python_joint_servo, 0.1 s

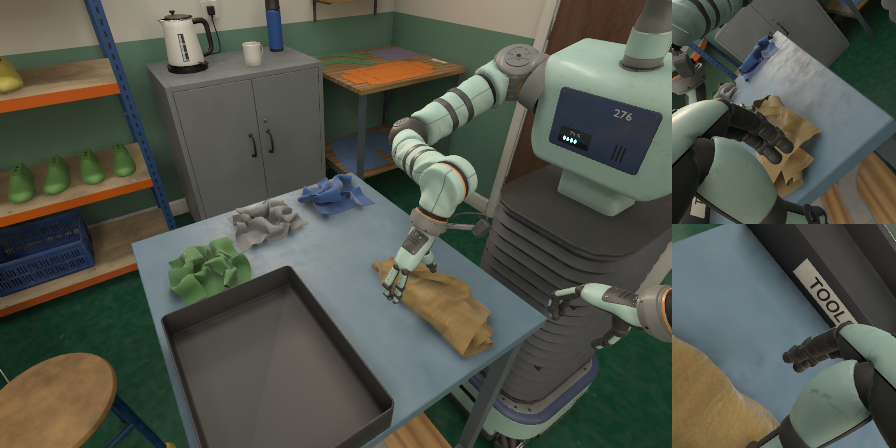R joints 73 25 -52 87 79 -111 98, 556 -12 62, -21 -1 -98, 98 4 -21, 81, tips 13 -11 103, 18 88 105, 4 90 105. L joints 36 58 -12 109 132 -99 -18, 445 221 112, 0 -14 -99, -4 99 -14, 48, tips 13 -9 104, 18 -69 106, 4 -70 105. Torso joints 200. Base. Camera 935 335 576, -41 -68 -60, -85 52 -1
right.servo_j([1.273, 0.441, -0.915, 1.517, 1.375, -1.945, 1.714])
right.gripper.move(0.081)
right.move_thumb(0.013, -0.011, 0.103)
right.move_index(0.018, 0.088, 0.105)
right.move_middle(0.004, 0.090, 0.105)
left.servo_j([0.629, 1.011, -0.209, 1.898, 2.299, -1.730, -0.310])
left.gripper.move(0.048)
left.move_thumb(0.013, -0.009, 0.104)
left.move_index(0.018, -0.069, 0.106)
left.move_middle(0.004, -0.070, 0.105)
torso.move(0.200)
base.move(0.000, 0.000, 0.000)

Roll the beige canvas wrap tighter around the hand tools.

right.servo_j([1.269, 0.446, -0.915, 1.529, 1.367, -1.937, 1.699])
right.gripper.move(0.078)
right.move_thumb(0.013, -0.006, 0.104)
right.move_index(0.018, 0.082, 0.106)
right.move_middle(0.004, 0.084, 0.105)
left.gripper.move(0.049)
left.move_thumb(0.013, -0.008, 0.104)
left.move_index(0.018, -0.069, 0.105)
left.move_middle(0.003, -0.069, 0.105)
